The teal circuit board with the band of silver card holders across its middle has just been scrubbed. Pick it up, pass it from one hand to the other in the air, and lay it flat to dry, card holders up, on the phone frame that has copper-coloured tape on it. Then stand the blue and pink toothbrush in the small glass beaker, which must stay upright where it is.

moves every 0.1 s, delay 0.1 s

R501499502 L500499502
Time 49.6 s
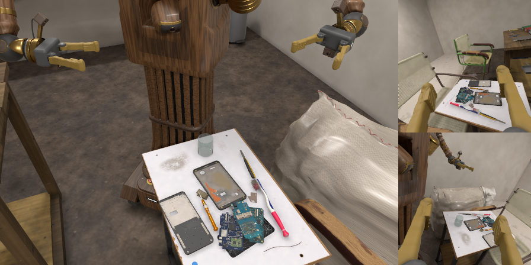C540 R430589437600507494494497400100e375526493 L571583423430507429429496570100e605529522

L500502500
R501500501500499501496 L499505498502499499496
R501502500499498503500 L496510493505498498500
R502504499499496505500 L493516489508496497500
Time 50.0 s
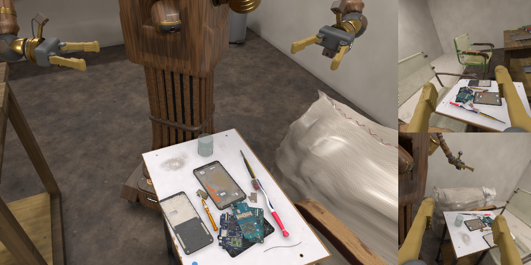C540 R430589437600508495495497400096e375526492 L571584423430509429428495570096e605529521

R502506497499494506500 L489524483511494496500
R502507496499493508496 L486531478514492495495
R503509495499491509500 L482538473517491494500
R503510495498490511500 L480544469520489492500
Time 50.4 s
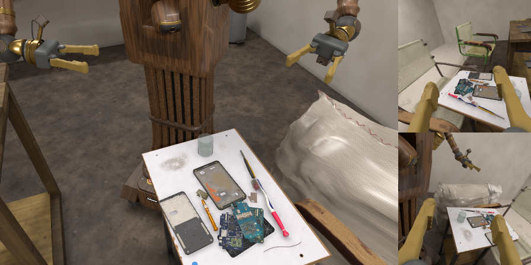C540 R430591436599516502502496400092e379526489 L566593416436522426423490563091e608530516

R504511494498489512500 L478547467521488492500
R504512494498489513492 L478549467522488491496
R505512493498490512500 L477547470521488492500
R506512493498491512500 L478543472520488492500e520580457
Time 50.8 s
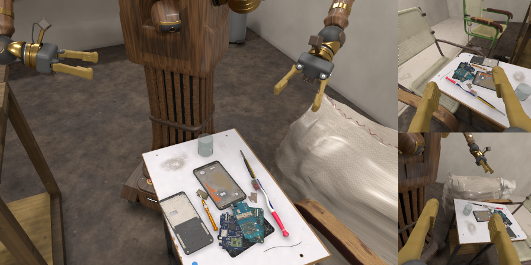C540 R431595433595529513515496401084e386526484 L559609405449544426414484549087e614543507

R508513493498494511494 L477539473518488493500e514578449
R511515492499496512500e513516484 L477537472517485493500e506562433
R514518490499499512495e522514480 L476537471516482493497
R519520487499502513500 L474536471515480493500
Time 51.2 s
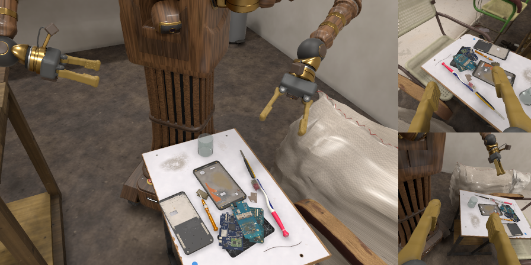C540 R434600430589541518522497402073e391526480 L550622396463562430407482533084e617565493

R523524486499506513495 L473535471514478493496
R527525485499508513500 L473534472513477493500
R528526485500510513494 L472533473512477493500
R529526484500511513500 L471533474512477493500
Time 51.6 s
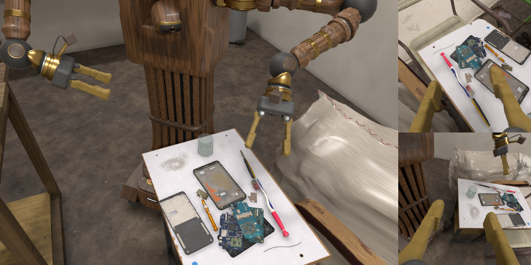C540 R441607426584552513516499401065e398525477 L542632387482573434402485510080e613567472

R529526485499511513500 L471533475512477493500
R527525486499510513500 L472531477511478494500
R525522487499509512500 L473528479510481494500
R521518489499508510500 L477524483509484496500
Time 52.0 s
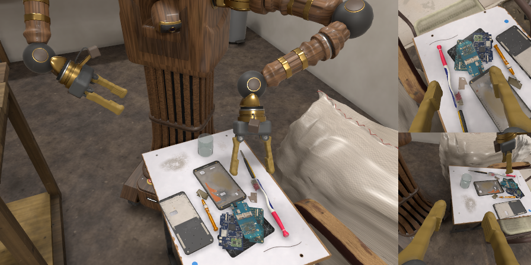C540 R450616420577564504505501400062e407525474 L533643379504582442402493484080e598565443

R518514492499507508500 L481519487507487496500
R512511495499505506500 L487513491505490498500
R508507497 L491508495503494498500
R505503499500502502500 L496504498502497499500
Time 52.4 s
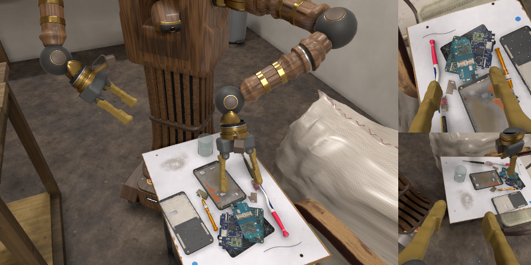C540 R455621417571570499498500400062e414525472 L527649374515585450405499470080e583565430

L498502500
hold
hold
hold
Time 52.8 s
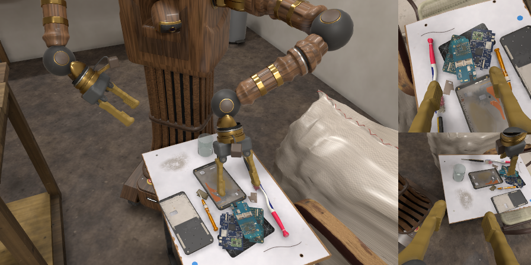C540 R456621416570571498497500400062e415525472 L526650373517586452405500468080e580566428

hold
hold
L502498502
R501499503
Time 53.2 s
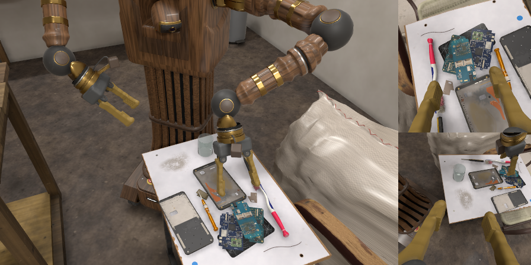C540 R456622416570571498497500400062e415525472 L526650373516586451405500468080e580566428

hold
hold
L501499502
hold
hold
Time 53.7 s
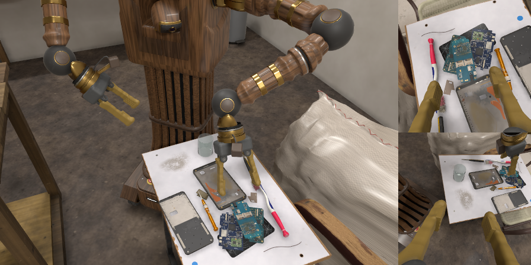C540 R456622417570571498497501400062e415525472 L526649373516586451405500468080e580566428

L501503500500500500486
L502507498500500500472
L503515495500501500500e488512493
L504521492
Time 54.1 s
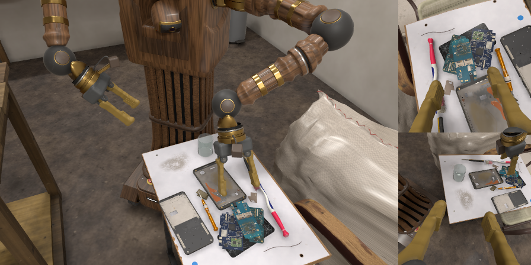C540 R456621417570571498497500400062e415525472 L527651373516586452405500468057e580567428

L503525491
L503525491500501500500
L502522494
L502517498
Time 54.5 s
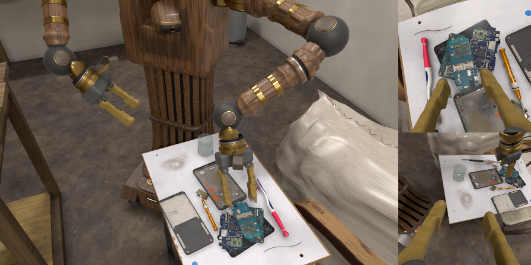C540 R456622417570571498497500400062e415525472 L527659370516586451405500469052e577570427

L501512500500501501500
L501507501
hold
hold
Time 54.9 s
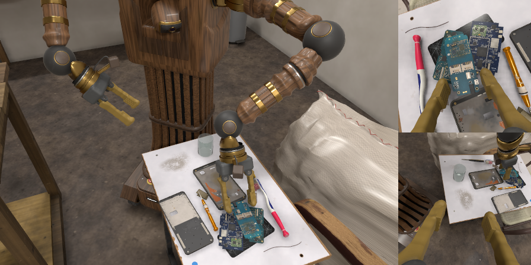C540 R456621417570571498497500400062e415525472 L527663369515586451405500470052e576572426

R500499502
L501499502500500500484
hold
hold
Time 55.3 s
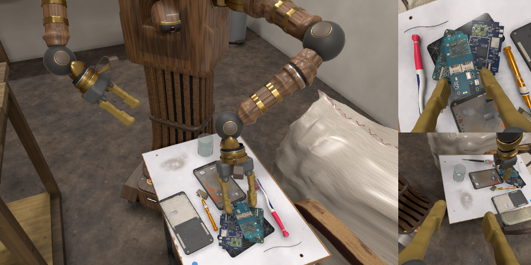C540 R456622417570571498497501400062e415525472 L528663369515586451405499470048e576572426

hold
hold
hold
L500495501500501499500
L500491501500502499500
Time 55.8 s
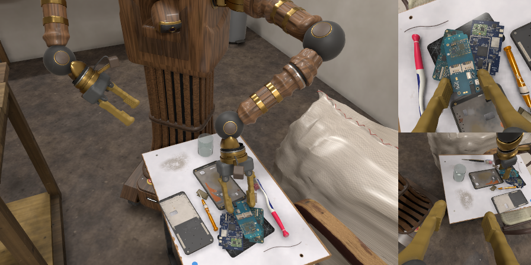C540 R456621417570571498497501400062e415525472 L528663369515586452405499470044e577572426

L499484503500505500500
L497479505500509500500
L492476509500514500500
L487475512500518500500
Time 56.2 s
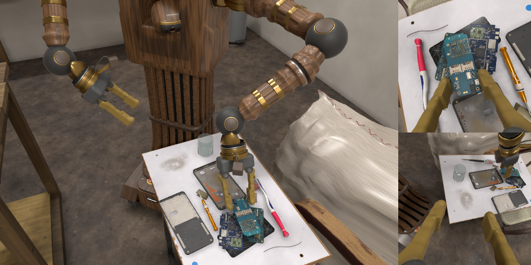C540 R456621417570571498497501400062e415525472 L527658369512586451403500476044e580569428

L482479517500521500500
L480483519500523500500
L477486521500525500500
L477487522500525500500
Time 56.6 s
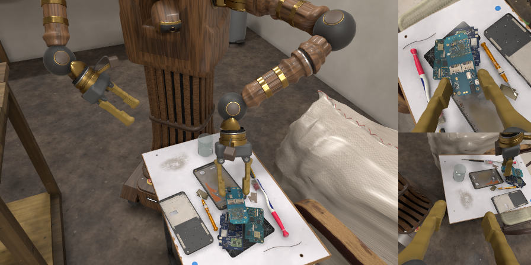C540 R456621417570571498497501400062e415525472 L521652374500586449400500499044e584566430

L476486523500526500500
L476487523500525500500
L476487523500526500500
L476488523500525500500
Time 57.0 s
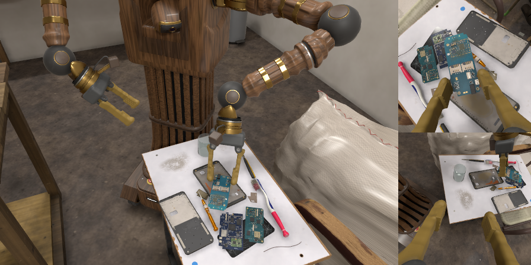C540 R456621417570571498497501400062e415525472 L514648381486586451404500527044e586564432

L476487523500526500500
L476487523500525500500
L476487524500526500500
L476487524500525501500e492495494
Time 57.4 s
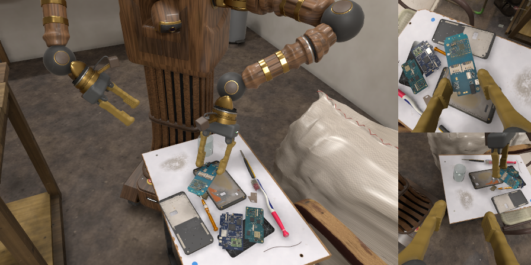C540 R456621417570571498497501400062e415525472 L506644388473586457415500553044e587562433

L476487524501526501500e490495493
L477487524501525500500
L476487524500526500500
L476487524500526500500
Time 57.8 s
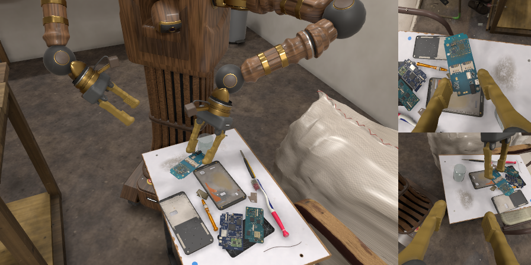C540 R456622417570571498497501400062e415525472 L498639395462586466434500575044e587559433

L477488524500526500500
L477487524500525500500
L476487524500525500500
L477487525500525500500
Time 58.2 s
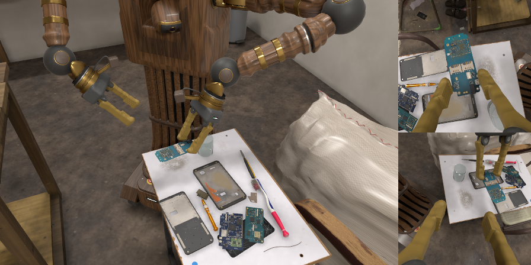C540 R456621417570571498497501400062e415525472 L491636402455586477454500589044e585557432

L477488525501526500500
L478487525501525500500
L479488523500524500500
L482489521500521500500
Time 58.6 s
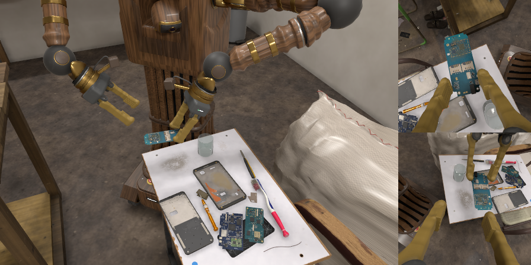C540 R456621417570571498497501400062e415525472 L483632410450586492484500599044e579551428

L486492517500516501500
L490494513500511501500
L494497508500506500500
L498498505500503500500
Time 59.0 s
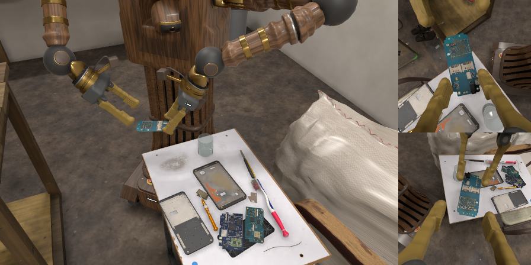C540 R456621417570571498497501400062e415525472 L479629415449586501502500600044e576550427

hold
hold
L501500502
hold
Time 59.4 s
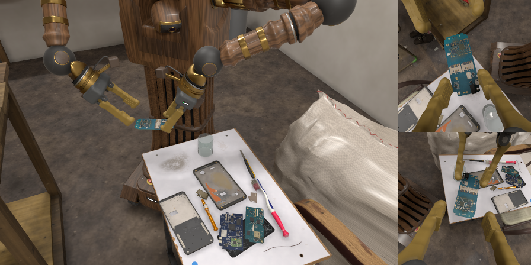C540 R456621417570571498497500400062e415525472 L478629415449586502503500600044e576550427

hold
hold
L500500502500500500490
hold
hold
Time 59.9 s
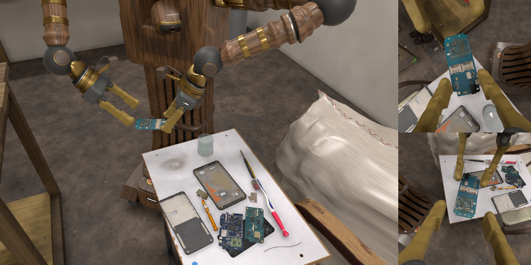C540 R456621417570571498497500400062e415525472 L478629415449586502503500600044e576550427

L500500503
hold
hold
hold
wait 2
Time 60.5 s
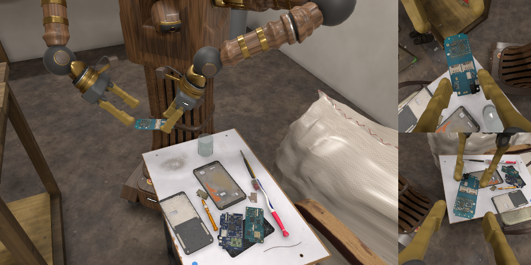C540 R456621417570571498497501400062e415525472 L478629415449586502503500600044e576550427

R502501501
R504503501499500500492
R509507501
R512511501
R514514500e499526488
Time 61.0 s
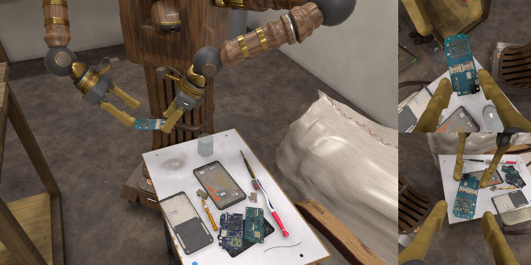C540 R457623416570571498497500400054e415526472 L478629415449586502503500600044e576550427

R514514500e499526488
R512512500e499525489
R509508501
R506505501 L501500502
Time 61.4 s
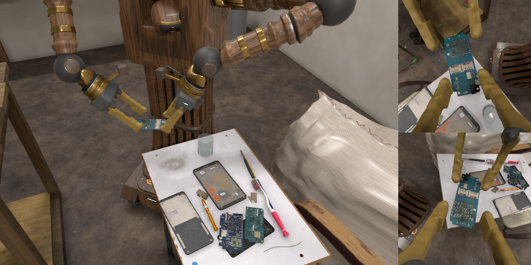C540 R462628416570571498497500400054e416530470 L478629415449586502503500600044e576550427

hold
hold
R500499502500500501482
R500499502
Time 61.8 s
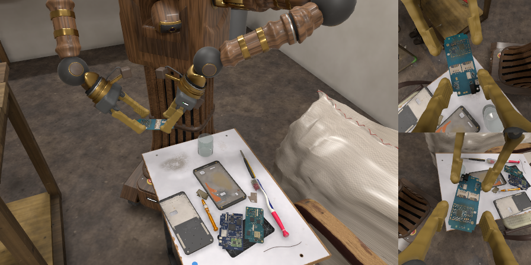C540 R462629416570571498497500400054e416531469 L478629415449586502503500600044e576550427

hold
hold
hold
R500499502500500500491
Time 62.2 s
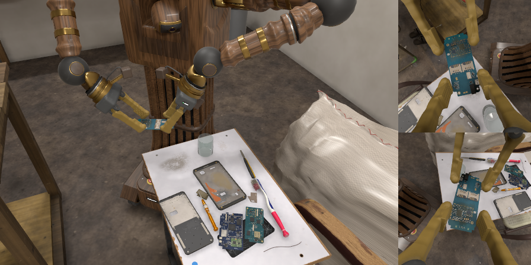C540 R462629416570572498497500400043e416531469 L478629415448586502504500600044e576550427

hold
hold
L501500502500500499518
hold
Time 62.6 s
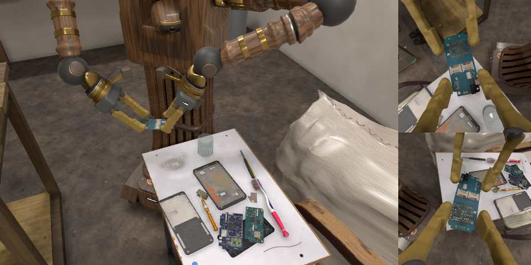C540 R462629416569572498497500400043e416531469 L478629415448586502504499600044e576550427

hold
hold
L502497502
L505492502499498500500
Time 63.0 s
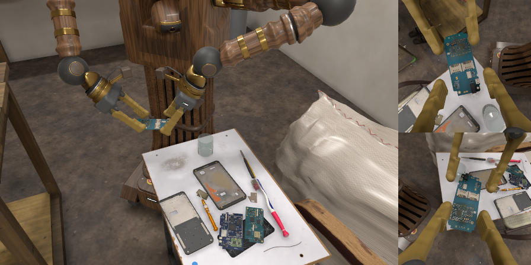C540 R462629416569572498497500400043e416531469 L478629415449586502504499600062e576550427

L510487501500496500500
L516483498500492500500
R501500501499501499500 L522484494500488500500
R502501500499502499500 L527488490500484500500
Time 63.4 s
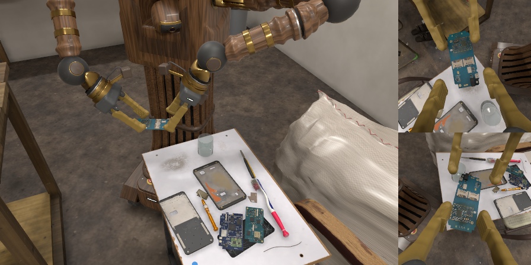C540 R462629416570572498497500400043e416531469 L482625414449586499497499600062e581549430

R504503498498503498500 L530497487500480500500
R506506496496505497500 L531505484500477500500
R507509494495508496500 L531511482500476499500
R508513492494510495500 L531513481500475499500
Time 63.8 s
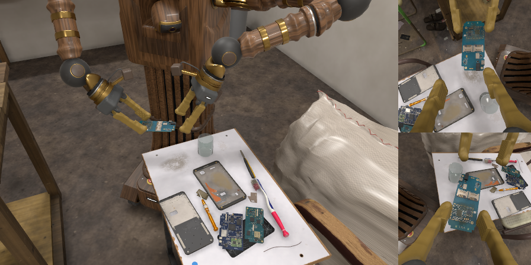C540 R464630414571570493493497400043e414533469 L492625408450586487473499596062e589551436

R509514490494511494500 L531514481500475499500e507512504
R510515490493511494500 L531514481500475500500
R511515489493511494500 L531514481500475500500
R511515490493512494500 L531514481500475499500
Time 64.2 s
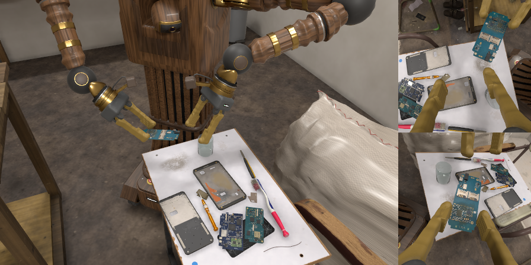C540 R467635410574564479481491402043e407540468 L501630402456586474448499585062e594556440

R510515490493512494500 L531514481500475499500
R510515490493512494500 L532514481500475499500
R511515491494512494500 L531514481500475500500
R514515493495511495500 L532514481500475500500
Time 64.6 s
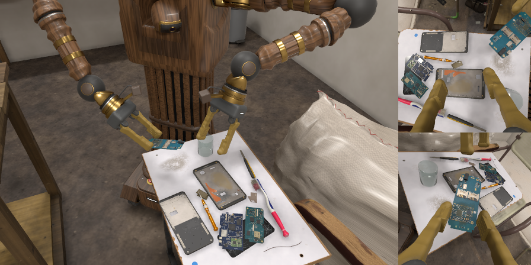C540 R470640406574557465468485407043e397552468 L511634395465586464426499568062e597559443

R518514495497511497500 L532514481500475499500
R523513497500510499500 L532514482500475499500
R530511500503510501500 L532514482499475499500
R535509502506510502500 L532513482499475500500
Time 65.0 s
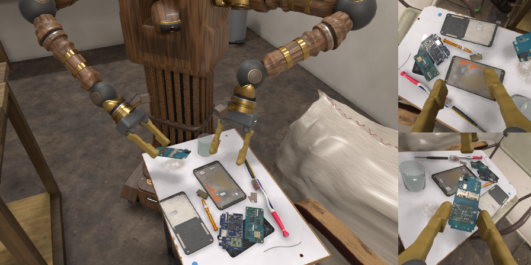C540 R476645403571556457457485411043e392569470 L521639388477587456411499545062e598560444

R538508502508510504500 L532513482500475499500
R539507502509510504500 L532513482500475499500
R540507501509510505500 L532514482500475499500
R539507501509510505500 L532514482500475500500
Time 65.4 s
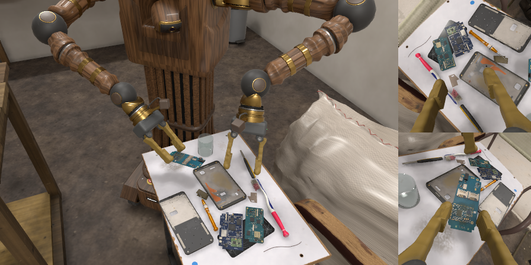C540 R486647401564562454449490415043e395580470 L529643383489587451402500522062e598561443

R539507501509510505500 L532514482500475500500
R538507500510510505500 L532514482500476500500
R536507500509509505500 L531513483500477499500
R533506500508508505500 L528512485500478499500
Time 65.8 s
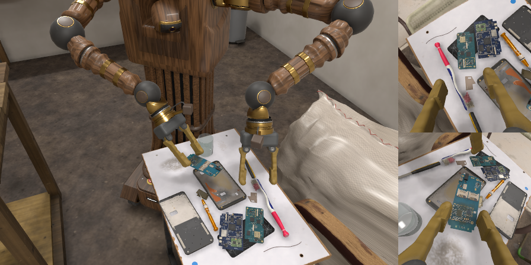C540 R499650400556569455440496420043e408583466 L539648376502587450400499494062e596562441

R527504501507507504500 L522509488500482499500
R520502502505505503500 L517507492500486499500
R512501502503504502500 L511503496
L506501499500496500500
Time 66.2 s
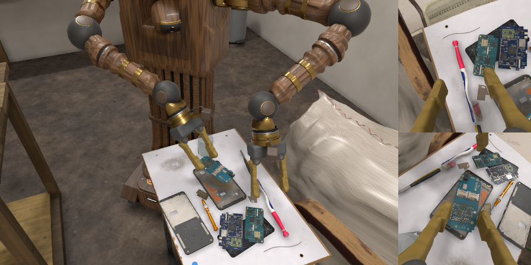C540 R507651398549575456434500425043e423581464 L547651372513587452403500474062e593563438

hold
hold
R500499504
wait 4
R499499503 L501498501
hold
hold
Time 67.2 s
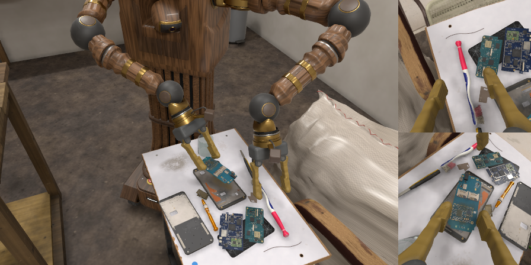C540 R508651398549576456433500425043e424582464 L547651371514587452404500473062e593563438

L501499502
hold
hold
R500503504 L502503500499500500478
R500508504 L502507498499499500460
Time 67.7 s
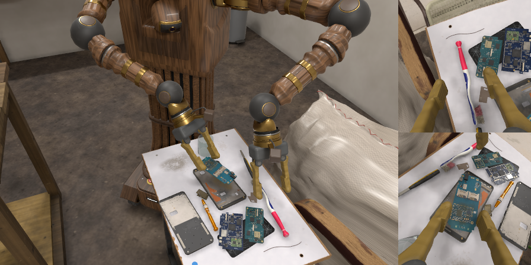C540 R508652398549576456433500425043e424582464 L547651371513587452404500473057e593563438

R501516504 L504514494499499500462
R500521504 L505520491
R500522504500500500500 L506523490
R500519504 L506523491e480513483
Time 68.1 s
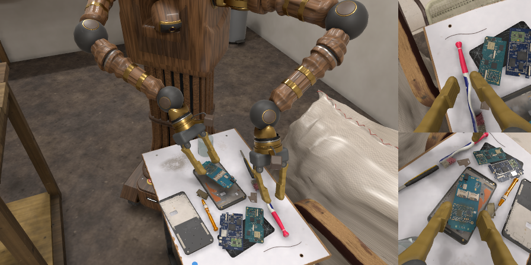C540 R508658398549576456433500425043e426586465 L548657368514587452404500472019e590564436

R500513504 L504519494499499500500
R499507504 L503515497
L501510500
R499500505 L501506501
